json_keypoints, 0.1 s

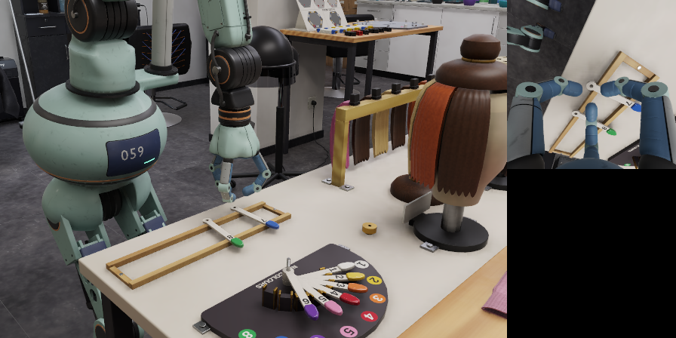R 368 7 37, 0 0 -100, 100 -8 0, 28, tips 0 -22 133, 19 11 132, -19 11 133. Base. Camera 995 -644 448, -62 70 -36, 75 67 1
{"arm": {"points": [368.4, 6.6, 156.7, 343.8, 8.9, 36.8, 392.0, 5.0, 36.7], "thumb": [0.0, -22.3, 132.9], "index": [19.2, 10.8, 132.2], "middle": [-19.3, 11.0, 132.7]}, "base": [0.0, 0.0, 0.000]}

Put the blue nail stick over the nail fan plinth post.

{"arm": {"points": [368.7, 4.4, 141.7, 344.3, 6.2, 21.8, 392.1, 3.2, 21.7], "thumb": [0.0, -22.2, 132.9], "index": [19.0, 10.3, 132.1], "middle": [-19.7, 11.2, 132.7]}}
